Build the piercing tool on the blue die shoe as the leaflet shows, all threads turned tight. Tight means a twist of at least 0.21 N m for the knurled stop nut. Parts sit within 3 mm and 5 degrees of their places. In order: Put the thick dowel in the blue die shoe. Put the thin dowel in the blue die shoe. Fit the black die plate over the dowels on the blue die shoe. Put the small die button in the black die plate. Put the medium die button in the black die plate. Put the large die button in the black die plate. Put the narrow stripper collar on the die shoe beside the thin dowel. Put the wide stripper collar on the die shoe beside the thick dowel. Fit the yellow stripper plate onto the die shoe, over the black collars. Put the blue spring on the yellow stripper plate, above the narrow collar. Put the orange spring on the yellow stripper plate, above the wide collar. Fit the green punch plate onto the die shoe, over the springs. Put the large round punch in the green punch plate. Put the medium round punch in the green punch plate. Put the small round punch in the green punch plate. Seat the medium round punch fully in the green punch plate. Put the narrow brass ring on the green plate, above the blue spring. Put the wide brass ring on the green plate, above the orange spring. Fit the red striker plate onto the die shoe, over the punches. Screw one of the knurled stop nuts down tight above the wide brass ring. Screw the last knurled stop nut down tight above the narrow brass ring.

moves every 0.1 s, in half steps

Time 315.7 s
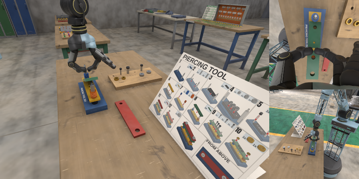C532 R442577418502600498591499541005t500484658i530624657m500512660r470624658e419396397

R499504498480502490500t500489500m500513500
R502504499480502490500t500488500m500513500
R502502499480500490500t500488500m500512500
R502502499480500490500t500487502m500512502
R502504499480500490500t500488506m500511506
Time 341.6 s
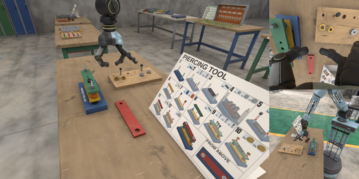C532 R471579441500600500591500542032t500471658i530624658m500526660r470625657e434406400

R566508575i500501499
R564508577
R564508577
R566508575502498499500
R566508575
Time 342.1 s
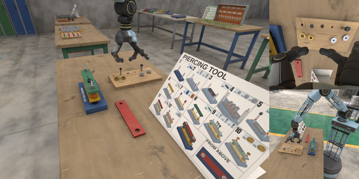C532 R489581462499600500590501543032t500471658i530625657m500526660r470625657e440420408

R566510575
R566512575
R563514572
R561518569
R552522561
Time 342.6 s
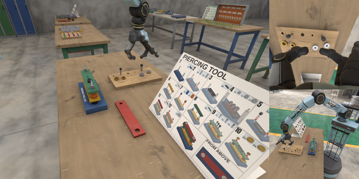C532 R506585482499600499590501543032t500471658i530625657m500526660r470625657e447439415

R541528549502498499500
R528532534
R516534521
R507526509
R501518502
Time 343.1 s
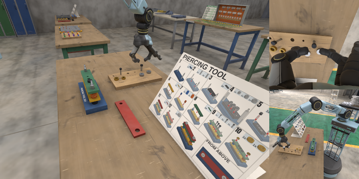C532 R512593489500600500590501543032t500471658i530625657m500526660r470625657e451455419

hold
R499502498
hold
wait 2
R500510500t500501500m500499500
R500522500t500503499i500498502m500496499r500497502
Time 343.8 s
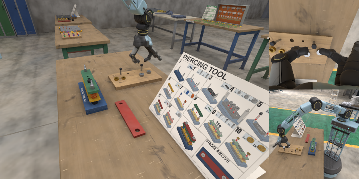C532 R512594489500600500590500543032t500471658i530625657m500526660r470625657e451456419

R500530500t500501500i500500499m500499500r500499500
R500528500t500503499i500499501m500497499r500498501
R500522500t500501500i500501499m500501500r500502498
R500514500i500504497r500502499
Ri500503497m500501501
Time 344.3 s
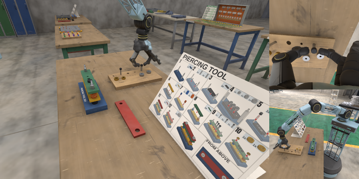C532 R512601489500600500590500543028t500473658i530624658m500524659r470624657e452461420

Ri500501499
hold
R500500500
Rt500502500m500498500
Rt500505500m500495500
Rm500495500
Rt500504500m500495500
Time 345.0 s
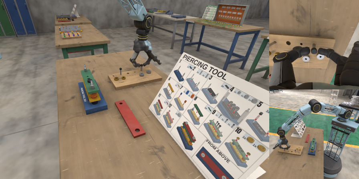C532 R512601489500600500590500543022t500476658i530625657m500521660r470625657e452461420

Rt500503500m500495500
Rt500503500m500495500
Rt500503500m500495500
Rt500500499i500499501m500498498r500499501
Rt500501498i500496503m500495497r500496503
Rt500503497i500493506m500493495r500493506
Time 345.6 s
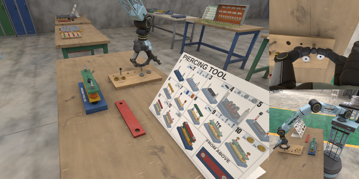C532 R512601489500600500590500543016t500478658i530624658m500517660r470624658e452461420

R500498500i500493506r500493506
R500488500t500505498i500492506m500493497r500492506
R500474500i500492506r500492506
R498460497i500492506r500492506
R491448489i500492505r500492505
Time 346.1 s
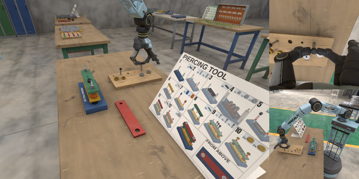C532 R512596489500600500590500543014t500479657i530612667m500517660r470612667e452457419

R476444476i500492505r500492505
R458444459
R443450446i500493504m500492497r500494503
R436456436
R431462430498502501500i500495503r500495503
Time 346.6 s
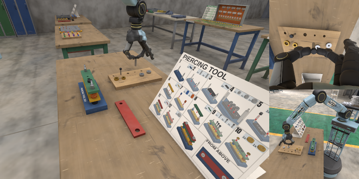C532 R500582477500600501590499544014t500479657i530602673m500516660r470602673e445433414

R429468428i500496502r500495503
R427472428
R427476428i500499500r500498501
R427478428i500499500
R425480426498502501500
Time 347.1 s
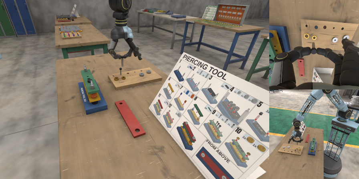C532 R480575457501600501590499543014t500479657i530598675m500516660r470598676e435412405

R425480426i500497501
R425480426
R427480428
R428482427
R427486428
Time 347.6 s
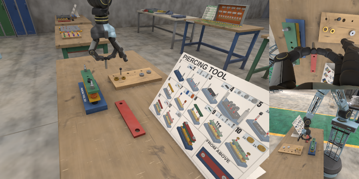C532 R460570436501600501591499542014t500479657i530595676m500516660r470598676e425398396

R428490429498502501500
R436496436
R446504446
R459516461
R473524475
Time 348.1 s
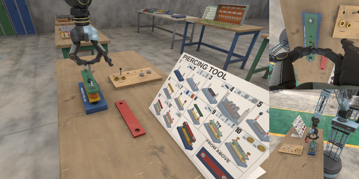C532 R444570420501600501591499541014t500479657i530595676m500516660r470598676e420391391

R487524487
R496518495498500501500
R499510498
hold
hold
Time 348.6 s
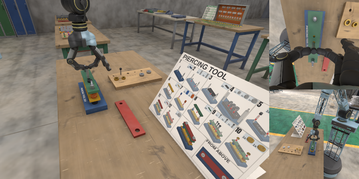C532 R442574419500600500591500541014t500479657i530595676m500516660r470598676e422394393

hold
hold
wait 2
R500500500502500499500
R500502503504500495500
R500502503502500493500
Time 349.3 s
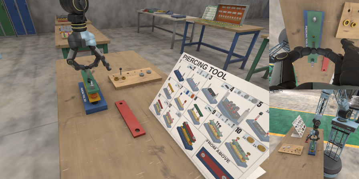C532 R442574419502600502591497541014t500479657i530595676m500516660r470598676e421394394

R498504501
R498504501
R502506499
R502506499
R500508500
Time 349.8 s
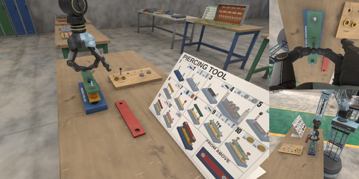C532 R442576419503600501591496541014t500479657i530595676m500516660r470598676e420395395

R500510500
R500512500
R500512500
R500510500
R500510500
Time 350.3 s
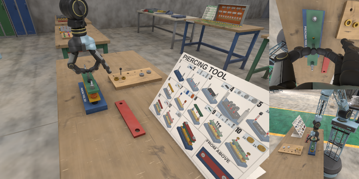C532 R442579419503600501591496541014t500479657i530595676m500516660r470598676e422397397

R500510500m500492495r500499500
R500512500
R500512500
R500510500t500503499r500498500
R500510500
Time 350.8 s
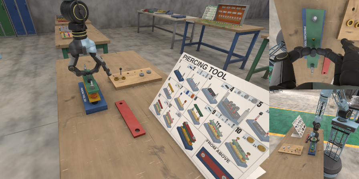C532 R442582419503600501591496541014t500479657i530595676m500516660r470595676e424400399

R499510498
R499510498
R500510500
R500512500
R500512500
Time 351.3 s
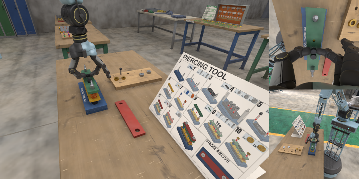C532 R442586419503600501591496541014t500479658i530595676m500516660r470595676e425403401

R502510499
R502510499
R500510500
R500508500
R500498500
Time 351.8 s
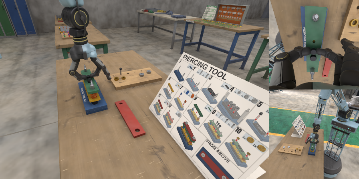C532 R442587419503600502591496541014t500479657i530595676m500515659r470595676e427405402

hold
hold
hold
hold
hold
R500500500500496500500t500503499m500496499
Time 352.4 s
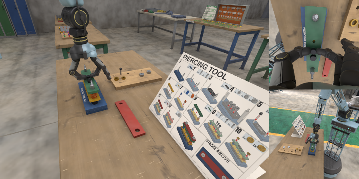C532 R442587419503600502591496542014t500478658i530595676m500516659r470595676e427404402

R500500500500494500500t500501500m500499500
R500500500500500500500t500499500m500501500
R500498500500504500500
R500496500t500498500
R500496500m500501500
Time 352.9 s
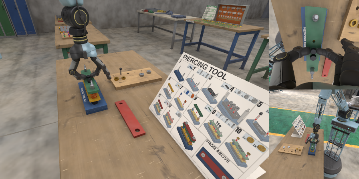C532 R442587419503600502591496542017t500477658i530595676m500517659r470595676e426404402

R500492500t500495500i500502499m500505499r500502499
R500486500t500494500i500515492m500508500r500514493
R501476502t500496500i500520489m500506501r500517491
R506470508t500499500i500520488r500520488
R518470527t500501500i500516489r500515490
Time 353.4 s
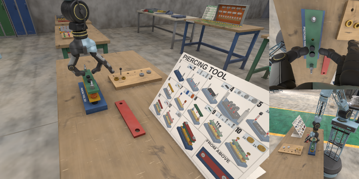C532 R443581420503600502591496542029t500472658i530615665m500524660r470613666e424400399

R530474545i500510491r500512491
R541482567498500501500i500507494r500509493
R551494579i500505496
R557504587500498503500
R560508590i500503497
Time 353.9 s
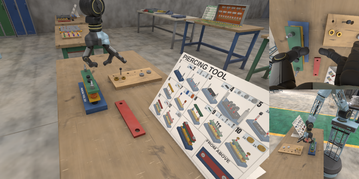C532 R456579441502600501591498542028t500473658i530624657m500524660r470625657e424403403

R561512589500498500500i500501499
R558516589500498500500
R557520587501498502500
R558522584501498502500
R551526576
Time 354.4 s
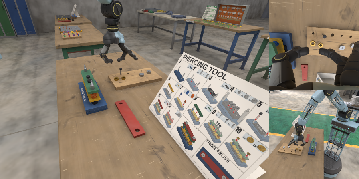C532 R472584464500600500590500544028t500473658i530625657m500524660r470625657e430418412

R540530565
R527536545
R518538527502498499500
R507530512
R501520504
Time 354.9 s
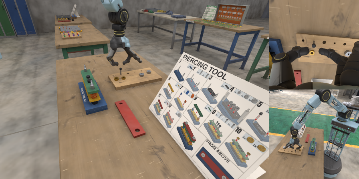C532 R478593474500600500589500545028t500473658i530625657m500524660r470625657e434431419

hold
hold
hold
R499500498
hold
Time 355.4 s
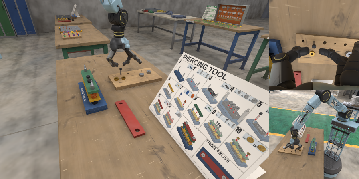C532 R478593473500600500589500545028t500473658i530625657m500524660r470625657e434432419

hold
hold
R500510500t500501500m500499500
R500522500t500503499i500497503m500496498r500498501
R500530500498500501500t500501500i500499500m500499500r500500499
R500530500t500502499i500498502m500497499r500498501
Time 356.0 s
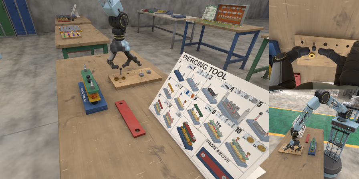C532 R477598473500600499589501545024t500474658i530623659m500522659r470623658e435435420

R502522499t500501500i500501499m500501501r500502498
R502514499i500504496
Ri500503497r500502499
Ri500503497
hold
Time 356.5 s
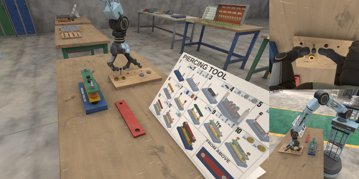C532 R478601473500600499589500545024t500475658i530622660m500523660r470626656e436438421

Ri500504496
R500500500t500502500i500503497m500498500
Rt500505500m500495500
hold
Rt500504500i500503497m500495500
Rt500503500m500495500
Rt500503500m500495500
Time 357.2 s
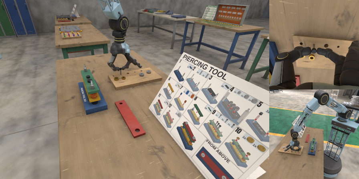C532 R478601473500600499589500545014t500480658i530621660m500517660r470625657e436438421

Rt500499500m500498500
Rt500500499i500503497m500498498r500499501
Rt500502498i500500499m500495497r500496504
Rt500504497i500496503m500493496r500492506
R500498500t500504498i500493505m500494497r500492507
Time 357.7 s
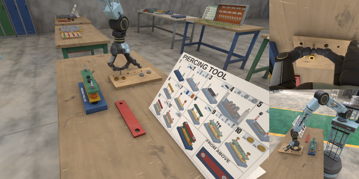C532 R478601473500600499589500545011t500480657i530617664m500515659r470621660e436438421

R500488500t500505498i500494504m500493497r500492506
R499476498i500497502r500492506
R496462495i500500499r500492506
R493450491i500502499r500492505
R480444477r500492505
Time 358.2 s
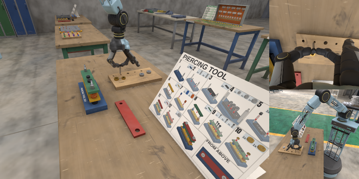C532 R477593472500600500589500545010t500481657i530605672m500514660r470610669e434431419

R465444458500502500500
R453448443r500494503
R445452432498502501500
R441456427r500495502
R441460427498502501500r500495502
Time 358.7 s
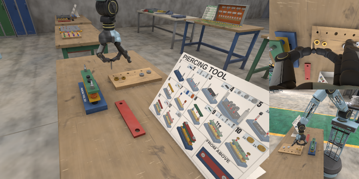C532 R464580457500600500590500543010t500481657i530608671m500514660r470600674e426412409

R440462425r500495502
R439466424498502501500
R439470424
R440474425
R447482432
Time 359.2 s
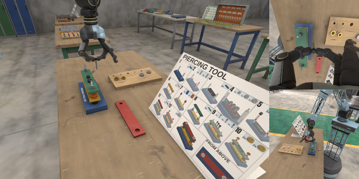C532 R448571436500600501591500542010t500481657i530608671m500514660r470596676e418396398

R455492441498502501500
R464506457
R476518473
R489522486
R496518495
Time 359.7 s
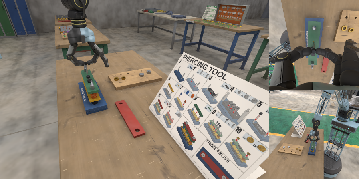C532 R439573425500600500591500541010t500481657i530608671m500514660r470596676e417394396

R499510498
hold
hold
hold
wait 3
R501500502502500499500
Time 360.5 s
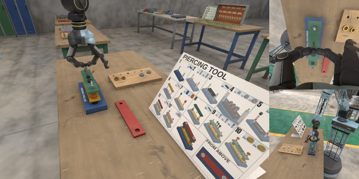C532 R439574425500600500591500541010t500481657i530608671m500514660r470596676e418395396

R501502502504500495500
R500504500502500493500
R497506500
R497506500
R502506499
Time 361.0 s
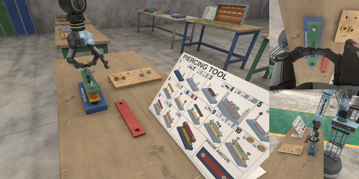C532 R439575425503600501591497541010t500481657i530608671m500514660r470596676e416396398

R502508499
R500510500
R500498500
R500496500
hold
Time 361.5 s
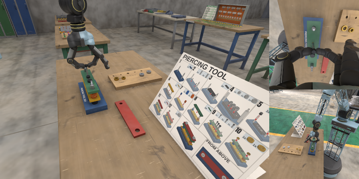C532 R440576425503600501591497541010t500481657i530608671m500514660r470596676e416396398

hold
hold
hold
R499496498
R499492498
R499492498
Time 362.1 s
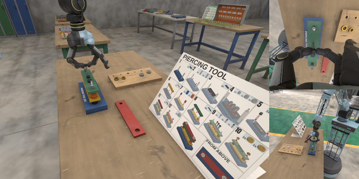C532 R439575425503600501591497541010t500481657i530608671m500514660r470596676e416395398

R499494498
hold
hold
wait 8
R500504500500500497500
R500506500
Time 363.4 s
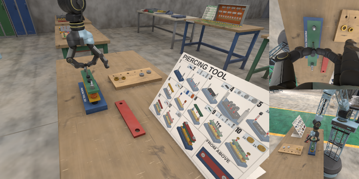C532 R439575425504600501591496541010t500481657i530608671m500514660r470596676e415395398

R500506500
R503506500
R502506499
R500508500
R498510501
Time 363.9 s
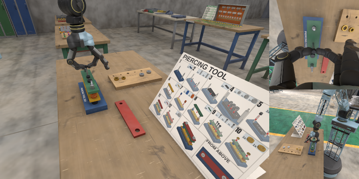C532 R439577425504600501591495541010t500481657i530608671m500514660r470596676e415397399

R500510500
R500510500
R499510498
R499510498
R500512500
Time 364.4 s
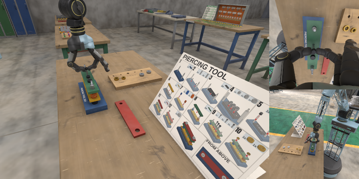C532 R439580425504600501591496541010t500481657i530608671m500514660r470596676e417399401

R500512500
R500510500
R500510500
R500510500
R502512499t500503499m500492496r500499501
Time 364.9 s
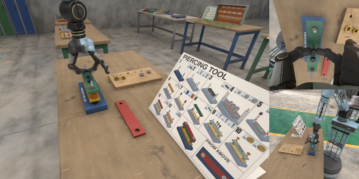C532 R439583425504600501591496541010t500481657i530608671m500514660r470596676e418401403

R502512499
R500510500
R500510500
R500510500
R500510500
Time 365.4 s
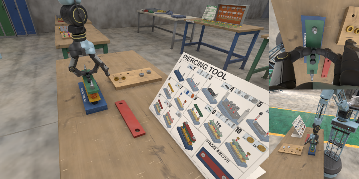C532 R440586425504600501591496541010t500481657i530608671m500514659r470595677e420404405

R500512500
R500512500
R500510500
R500500500
hold
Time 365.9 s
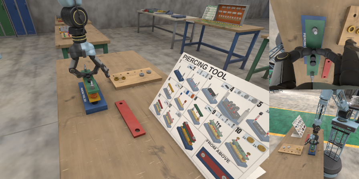C532 R439588425504600501591496541010t500481657i530608671m500514659r470595677e421405406

R500500500
hold
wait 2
R500500500500496500500m500494497
R500500500500494500500t500501500m500498499
R500500500500498500500t500499500m500501500
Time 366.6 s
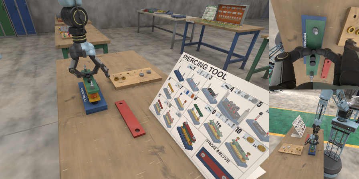C532 R439588425504600501590496543010t500481657i530608671m500514660r470595677e421405406

R500500500500504500500
R500498500t500499500
R500494500t500498500m500500499
R500490500t500497500m500502500
R500488500t500492501i500505497m500508500r500508496
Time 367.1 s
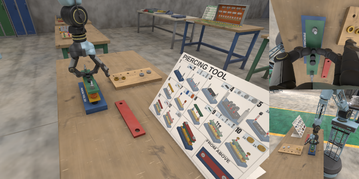C532 R439586425504600501591496542014t500479657i530608671m500516660r470595677e421404405

R500482500t500492500i500511492m500509500r500517491
R499472498t500495500i500511492m500507500r500517490
R501462494500502500500t500498500i500512491r500516489
R503456490i500506495r500512491
R507462477501502502500i500506495r500512491
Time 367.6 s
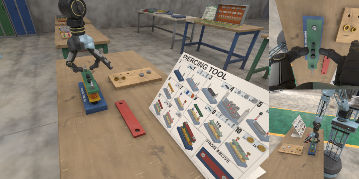C532 R440578424504600502591496541029t500472657i530621661m500525660r470616664e417397399

R510476467501502502500r500508493
R511500471t500501501i500502498r500505496
R506520485
R501524494i500502498
R500516497
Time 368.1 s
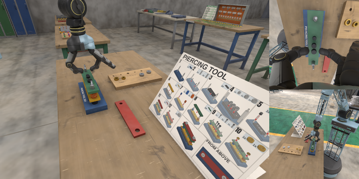C532 R441578419503600502591496540029t500473658i530622659m500525660r470625657e422397396

R500506500
hold
hold
hold
hold
